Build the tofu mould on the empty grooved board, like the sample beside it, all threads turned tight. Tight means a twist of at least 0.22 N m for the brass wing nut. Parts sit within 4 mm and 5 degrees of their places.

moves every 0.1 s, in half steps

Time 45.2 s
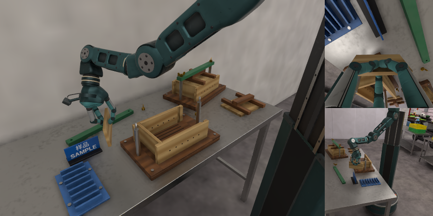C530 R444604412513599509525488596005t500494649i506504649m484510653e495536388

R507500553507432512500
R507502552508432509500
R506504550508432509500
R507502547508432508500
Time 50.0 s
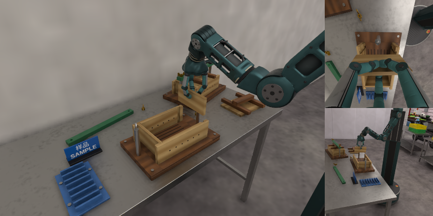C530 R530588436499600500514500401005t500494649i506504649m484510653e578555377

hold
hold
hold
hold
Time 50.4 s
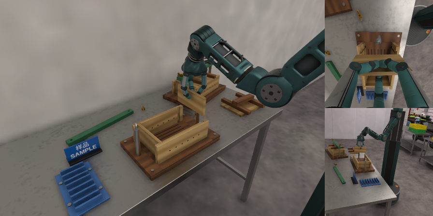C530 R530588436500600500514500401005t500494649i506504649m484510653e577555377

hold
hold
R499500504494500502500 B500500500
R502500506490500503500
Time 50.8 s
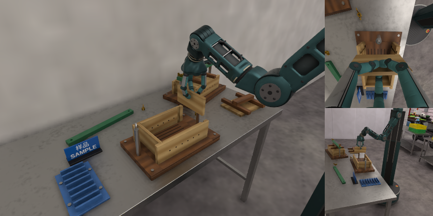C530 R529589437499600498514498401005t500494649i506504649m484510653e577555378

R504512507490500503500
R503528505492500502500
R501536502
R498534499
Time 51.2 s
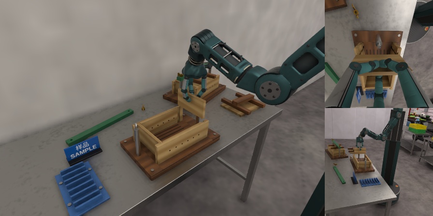C530 R530594437498600493514493401005t500494649i506504649m484510653e578555379

R498524499
R500518500
R502522499
R502530499
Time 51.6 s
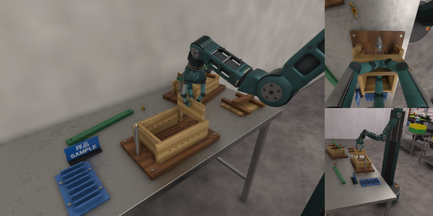C530 R530599437498600493514494401005t500494649i506504649m484510653e579555378

R500536500
R500540500
R500542500
R500540500
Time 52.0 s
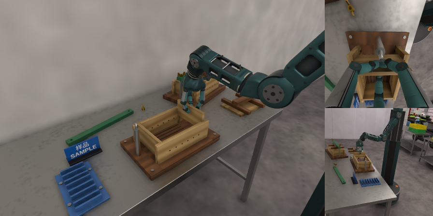C530 R530607437498600493514494401005t500494649i506504649m484510653e580556377

R500540500
R500540500
R500538500
R500532500
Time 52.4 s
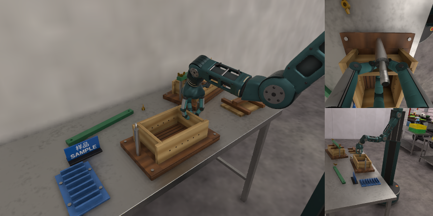C530 R530616437498600493514494401005t500494649i506504649m484510653e580556377

R500518500
hold
hold
Ri473484475
R499500498t500511491i482489485m528484480
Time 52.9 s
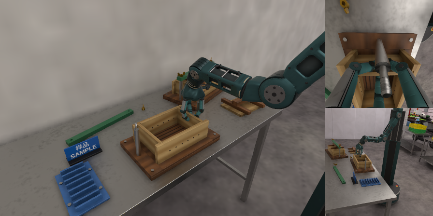C530 R530617437498600494514494401005t500494649i506503649m484510653e580556377

Rt500493500i502501498m509495494
Rt500479503i517510503m494504499
Rt500477504i520512504m491505500
Rt500479504i521512505m490506501
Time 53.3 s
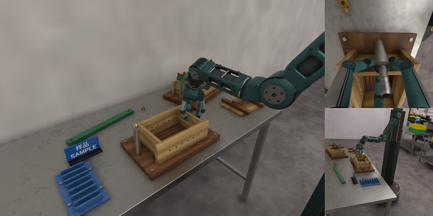C530 R530617437498600493514494401027t500477651i517510651m480512651e580557377

Rt500493501i509505502m494503501
R500490500t500498500i504502500m497502500
R500470500t500495499i505503499m494503500
R494446500t500489500i509505500m490506500
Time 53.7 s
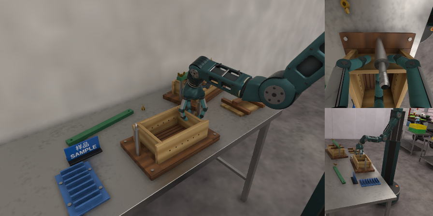C530 R530614437498600493514494401047t500468652i528516652m473516652e580557377

R477426500504502499500t500488500i510506500m490506500
R458416507510496497500
R443420519517484495500m496502500
R441434528521474494500t500499500
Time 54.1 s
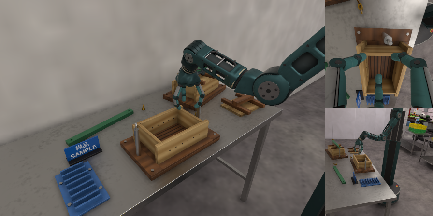C530 R522599439499600500518500402069t500457652i537521652m463521652e574553379

R453454527519474495500
R475472521513480494500
R490486511
hold
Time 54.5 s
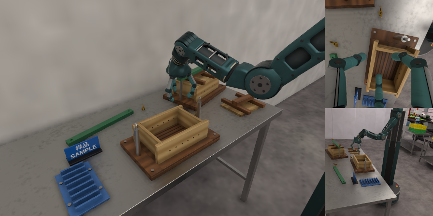C530 R516592444502599510532509406070t500457652i538522652m463521652e570550380

hold
hold
B500500498
B501500492
B502500480
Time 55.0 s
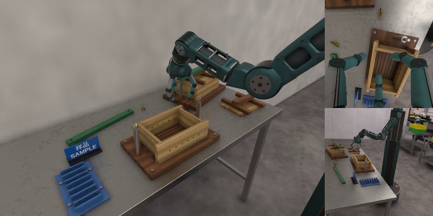C530 R516592444502599510531509406070t500457652i538522652m463521652e570551381

B502500467
R501500502 B503500456
B504500446
R503500503 B505500437
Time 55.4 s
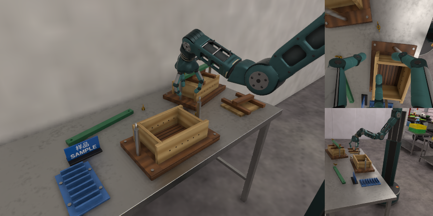C530 R527592457503599510520509402070t500457652i538522652m463521652e573551387

B505500430
B505500424
B505499420
B506499418
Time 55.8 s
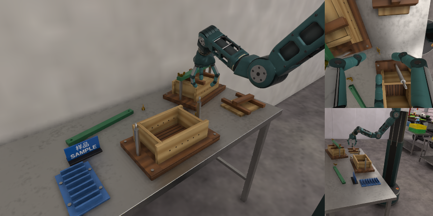C530 R550592476505599509499509400070t500457652i538522652m463521652e580551398

B506499418
B506499419
R500500500 B505499422
B505499427
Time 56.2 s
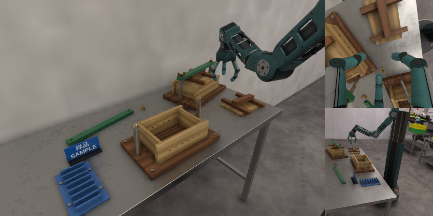C530 R579592491507599507476509403070t500457652i538522652m463521652e590551408

B504499435
B504499442
R498500499 B503499452
B502500463
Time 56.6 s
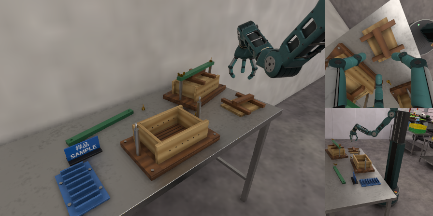C530 R602592498508599506460509409070t500457652i538522652m463521652e599551414

B501500475
R498498499 B501500486
R496498500
hold
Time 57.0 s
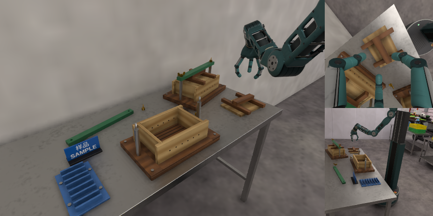C530 R609592499509599506455509411070t500457652i538522652m463521652e601551415

hold
hold
hold
R500520500
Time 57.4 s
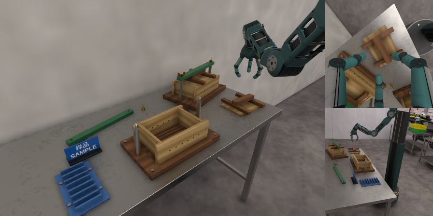C530 R608592499509599506456509411070t500457652i538522652m463521652e601550415

R498542499
R495564497
R494576499
R495584497500498500500
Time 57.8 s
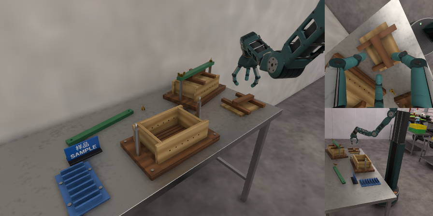C530 R607603498509599505455509411070t500457652i538522652m463521652e601551414

R495580497
R497564498
R498546499
R500524500
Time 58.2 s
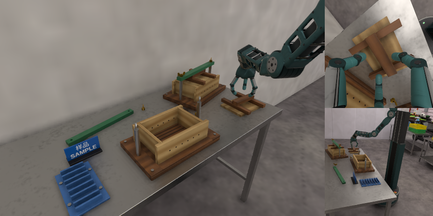C530 R607618498509599505456508410070t500457652i538522652m463521652e601551414

hold
R500500500
hold
R498502499
R500510500
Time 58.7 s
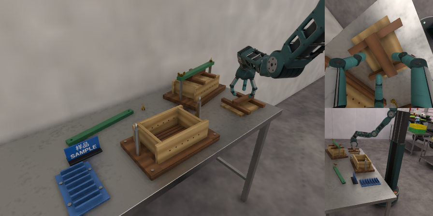C530 R606618498508599506456509411070t500457652i538522652m463521652e601551414

R501522498
R501530498
R500534500
R500530500
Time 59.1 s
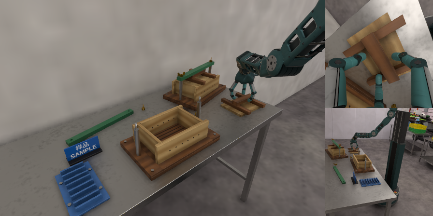C530 R607625498508599505456508410070t500457652i538522652m463521652e600550416

R500522500
R500512500
hold
hold
hold
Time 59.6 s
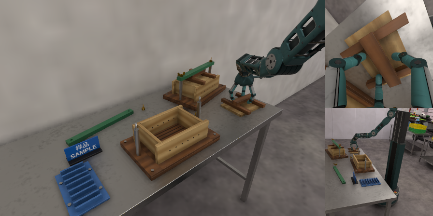C530 R607627498508599506456509411070t500457652i538522652m463521652e600550417

Rt500505500i495497500m505497500
Rt500511500i490494500m509495500
Rt500512500i490494500m510494500
Rt500512500i489494500m510494500
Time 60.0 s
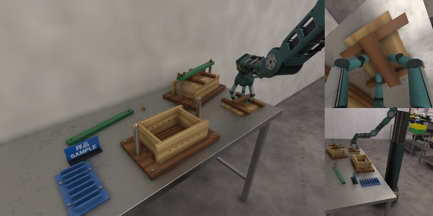C530 R607627498509599505456509410050t500467652i530517653m471517652e600550417

Rt500505500i496498500m504498500
Rt500501499i495497498m503498499
Rt500505497i489494495m508495496
Rt500511495i482490492m515492493
R500496500
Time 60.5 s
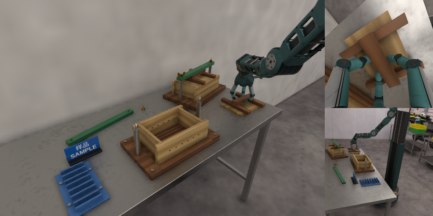C530 R607627498508599505456509411042t500472651i528516652m476514651e600550417

R500490500t500512496i480489492m514492494
R498476499t500510497m513493495
R497456498500502500500
R480438486498502499500
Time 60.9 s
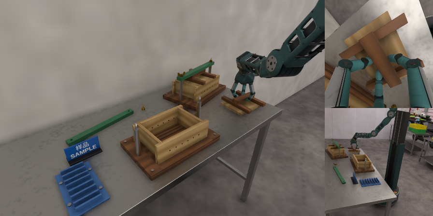C530 R606623498508599505456509411037t500476650i529517653m480511650e600551415

R451420470493504496500
R425414450490504497500
R412408441491504500500
R405408432492502502500
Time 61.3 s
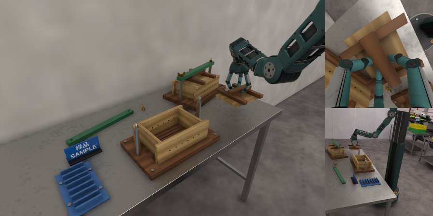C530 R594606489510600501454505412036t500477650i529517653m481511650e595554409

R403408431492500502500
R402414430493500505500
R397418430493500508500
R392426427493500508500
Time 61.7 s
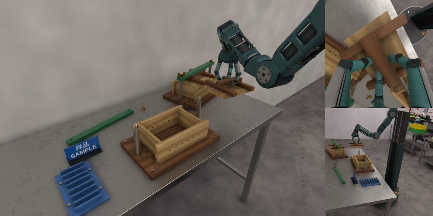C530 R573589474506600497454500411036t500477650i529517653m481511650e587555405

R388436427
R382450424500498500500
R379464422505494496500
R377474416508490491500
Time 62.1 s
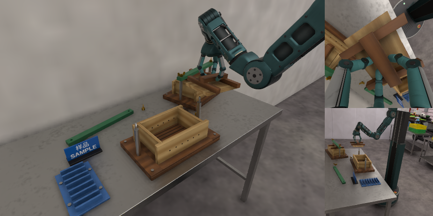C530 R550578459506600498455501411036t500477650i529517653m481511650e576553401

R377482414509486489500
R380492411511486488500
R381500409511484488500
R387514408510488490500
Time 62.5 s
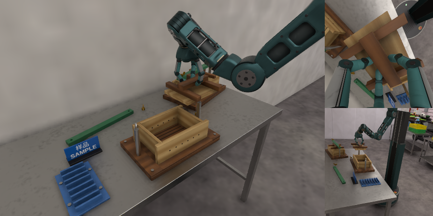C530 R525577441515599507465512407036t500477650i529517653m481511650e562550391

R392528406509492496500
R412550416502500504500
R437572437494508515500
R466578462490512517500
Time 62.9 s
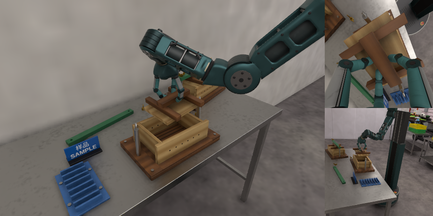C530 R508584425515598511467515407036t500477650i529517653m481511650e554547383

R487566483493508512500
R498540496
R502518501
R500502500
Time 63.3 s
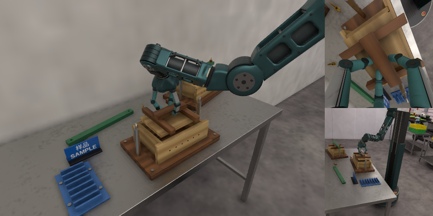C530 R505597422509599506462509408036t500477650i529517653m481511650e555548382

hold
hold
hold
hold
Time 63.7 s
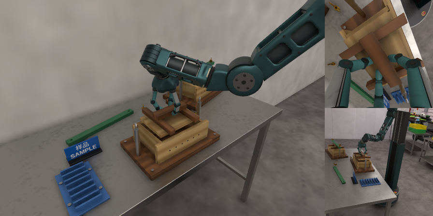C530 R504597422508599506462509408036t500477650i529517653m481511650e555548382

R502496501
hold
hold
hold
R503504502495502497500
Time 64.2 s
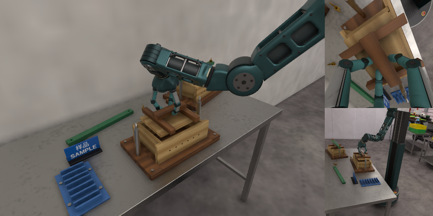C530 R505597422509599506462509408036t500477650i529517653m481511650e555548382

R505510503494504494500
R503512502496502495500
R500512500
R500510500
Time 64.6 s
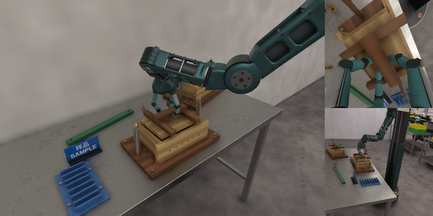C530 R505600422511599503461507408036t500477650i529517653m481511650e554547383

R500510500
R500518500
R500524500
R500518500
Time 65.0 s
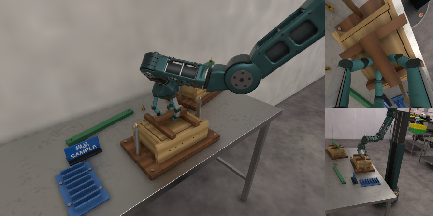C530 R505604422511599503461507408036t500477650i529517653m481511650e554547383

R500506500
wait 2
Rt500504498i482489492m507496496
R500498500t500495500i492495496m497502500
Rt500484502i504502499m486508502
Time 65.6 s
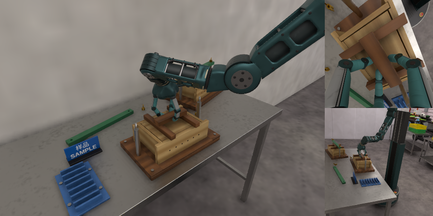C530 R505604422511599503461507408037t500476650i529517653m480511649e554547383

Rt500481503i508505500m482510503
Rt500483502i509505500m482510503
Rt500492501m491505501
Rt500498500i502501500
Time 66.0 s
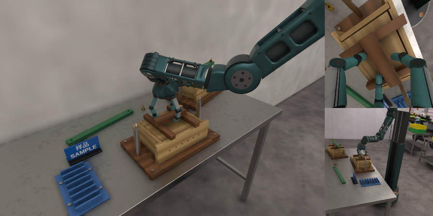C530 R505604422511599503461507408071t500456652i537522652m462522653e554547383

hold
Rm501500500
R500502500
hold
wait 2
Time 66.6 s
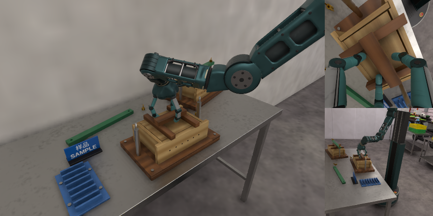C530 R505604422511599503461507408070t500456652i537522652m462522652e554547383

R500478500
R498458499498496499500
R494454503493476501500
R488462509487454502500
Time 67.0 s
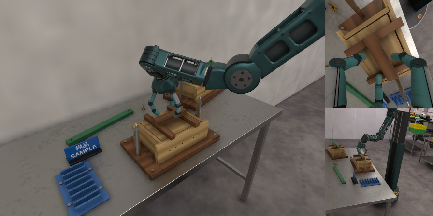C530 R504598422511599502467506406070t500456652i537522652m463522652e554547383

R486472513486440504500
R485482514491436504500
R483488513493434505500
R483490513494432506500
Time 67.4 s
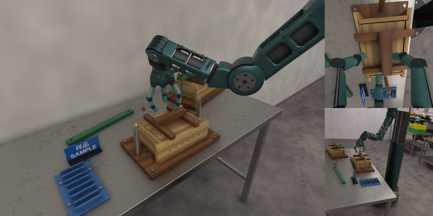C530 R501593425509600499511498401070t500456652i537522652m463522652e558550385

R484492512495432509500
R487496511499436511500
R487498511500446512500
R491500508501458510500
